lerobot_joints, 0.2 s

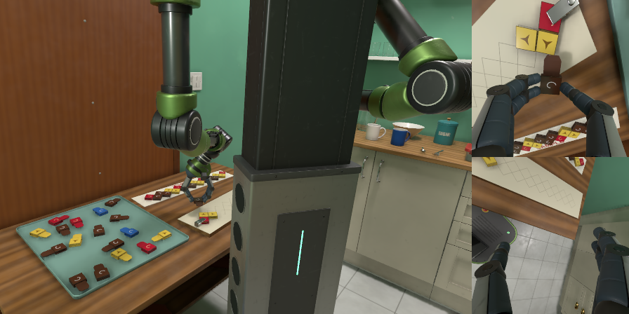R joints -8 -56 141 19 -85 30, 202 -179 244, 56 0 -83, 72 -49 48, 126, tips 0 -75 146, 12 74 147, -12 74 147. L joints -33 -8 86 -35 -100 -59, 347 122 65, 0 1 -100, 4 100 1, 28, tips 0 23 145, 12 -23 146, -12 -22 147. Torso joints 827. Base. Camera -675 320 570, 90 -30 -31, -30 -95 5
{"right_j1.pos": -8.1, "right_j2.pos": -55.9, "right_j3.pos": 141.4, "right_j4.pos": 18.8, "right_j5.pos": -85.2, "right_j6.pos": 30.3, "right_grip.pos": 100, "right_thumb_x.pos": 0.0, "right_thumb_y.pos": -74.9, "right_thumb_z.pos": 145.6, "right_index_x.pos": 11.5, "right_index_y.pos": 73.7, "right_index_z.pos": 146.7, "right_middle_x.pos": -11.5, "right_middle_y.pos": 73.7, "right_middle_z.pos": 146.7, "left_j1.pos": -33.0, "left_j2.pos": -7.8, "left_j3.pos": 86.4, "left_j4.pos": -34.5, "left_j5.pos": -100.0, "left_j6.pos": -58.7, "left_grip.pos": 22, "left_thumb_x.pos": 0.0, "left_thumb_y.pos": 23.1, "left_thumb_z.pos": 145.1, "left_index_x.pos": 11.5, "left_index_y.pos": -22.6, "left_index_z.pos": 146.4, "left_middle_x.pos": -11.5, "left_middle_y.pos": -22.1, "left_middle_z.pos": 146.6, "t1.pos": 827.4, "forward.pos": 0.0, "left.pos": 0.0, "turn_left.pos": 0.0}

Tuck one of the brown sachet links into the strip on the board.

{"right_j1.pos": -8.3, "right_j2.pos": -55.9, "right_j3.pos": 141.4, "right_j4.pos": 18.8, "right_j5.pos": -85.1, "right_j6.pos": 30.5, "right_grip.pos": 100, "right_thumb_x.pos": 0.0, "right_thumb_y.pos": -74.8, "right_thumb_z.pos": 145.6, "right_index_x.pos": 11.5, "right_index_y.pos": 73.6, "right_index_z.pos": 146.8, "right_middle_x.pos": -11.5, "right_middle_y.pos": 73.6, "right_middle_z.pos": 146.8, "left_j1.pos": -38.8, "left_j2.pos": -3.2, "left_j3.pos": 79.6, "left_j4.pos": -33.9, "left_j5.pos": -98.1, "left_j6.pos": -57.7, "left_grip.pos": 11, "left_thumb_x.pos": 0.0, "left_thumb_y.pos": 18.1, "left_thumb_z.pos": 143.8, "left_index_x.pos": 11.5, "left_index_y.pos": -18.8, "left_index_z.pos": 145.4, "left_middle_x.pos": -11.5, "left_middle_y.pos": -17.4, "left_middle_z.pos": 145.5, "t1.pos": 827.4, "forward.pos": -0.2, "left.pos": -0.2, "turn_left.pos": 0.0}
